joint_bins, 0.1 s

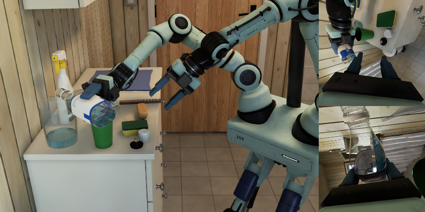R joints 45 31 40 87 91 28 126, 599 -269 173, 89 44 -12, -7 -12 -99, 67. L joints -85 36 -58 98 37 22 52, 408 -164 173, 55 -46 -70, -50 49 -71, 53. Torso joints 291. Camera 1064 549 579, -62 -68 -41, -73 68 -3

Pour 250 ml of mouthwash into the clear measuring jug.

128 128 128 127 128 129 134 170 128 128 128 128 128 128 128 144 128
